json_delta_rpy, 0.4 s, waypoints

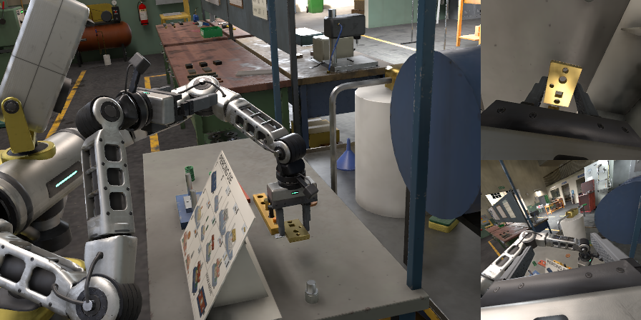R 362 86 476, 38 92 -7, 92 -38 -4, 110. L 520 269 90, 0 0 -100, -89 -46 0, 52. Base. Camera 719 -791 703, -27 89 -37, 96 25 -9

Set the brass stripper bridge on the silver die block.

{"right": {"position": {"x": -0.3, "y": 0.0, "z": -0.1}}, "left": {"position": {"x": -17.4, "y": 27.7, "z": 36.2}, "rotation": {"roll": -0.2, "pitch": -0.1, "yaw": 27.3}, "grip": 0.38}, "base": {"forward": 0.2, "left": 0.0, "turn_left": 0.0}}
